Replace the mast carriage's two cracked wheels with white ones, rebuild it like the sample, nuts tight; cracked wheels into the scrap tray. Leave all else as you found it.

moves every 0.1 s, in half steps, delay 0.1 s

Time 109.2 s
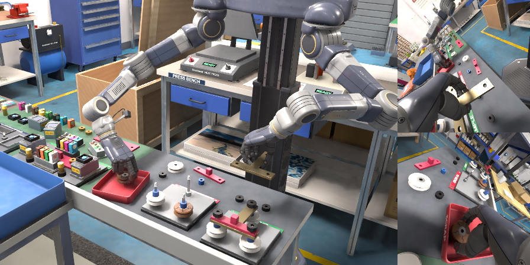C525 R445681545500600500574500433046t514515624i524577625m506575625r490542556l478542551e447613631 L548649516500600500585500447022t515472624i524435625m506434625r490457556l478458551e637610530

hold
hold
hold
R503498501
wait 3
Rt501510499i499495499m500495499
Rt500499500i500499500m500499500
Rt500499500i500502500m500502500
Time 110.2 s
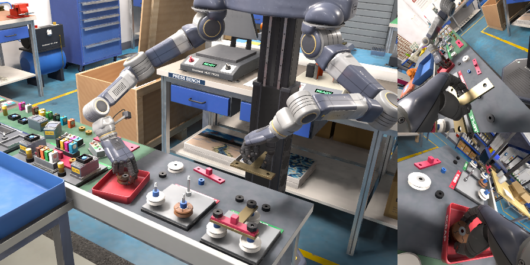C525 R445681545500600500574500433048t514513624i524577625m506575625r490542556l478542551e447613631 L548649516500600500585500447022t515472624i524435625m506434625r490457556l478458551e637610530

Rt500498500i500503500m500503500
R501498502t500497500i500504500m500504500
Rt500495500i500506500m500508500r500499502l500499501
Rt501497500r501497503l500500503
Rr500498506l500499504
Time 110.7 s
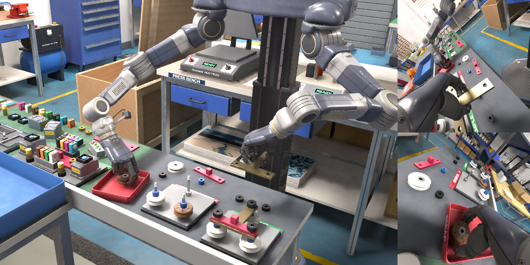C525 R445681545500600500574500433061t515509624i524584625m506584625r490540558l478541553e447613631 L548649516500600500585500447022t515472624i524435625m506434625r490457556l478458551e637610530

Rr500499504
Rr500500503l501498505
R501488502r500500502l501498503
R501468502t500501500r500500502l501499503
R500454504r500500502
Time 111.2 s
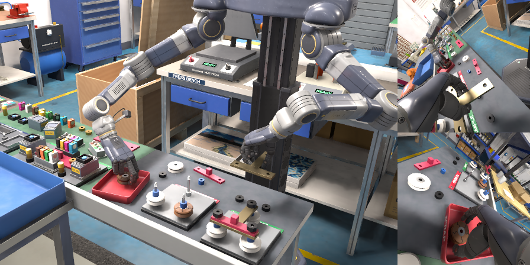C525 R445678545500600500574500433061t515509624i524584625m506585625r490540563l478539558e447612631 L548649516500600500585500447022t515472624i524435625m506434625r490457556l478458551e637610530

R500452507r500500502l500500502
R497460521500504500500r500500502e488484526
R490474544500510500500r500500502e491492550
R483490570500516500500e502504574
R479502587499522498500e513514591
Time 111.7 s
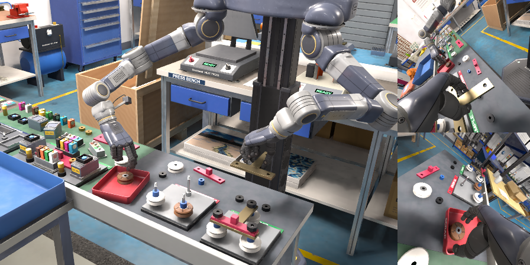C525 R443670554499600500569500428061t515509624i524584625m506585625r490540566l478539560e445610643 L548649516500600501585500447022t515472624i524435625m506434625r490457556l478458551e637610530

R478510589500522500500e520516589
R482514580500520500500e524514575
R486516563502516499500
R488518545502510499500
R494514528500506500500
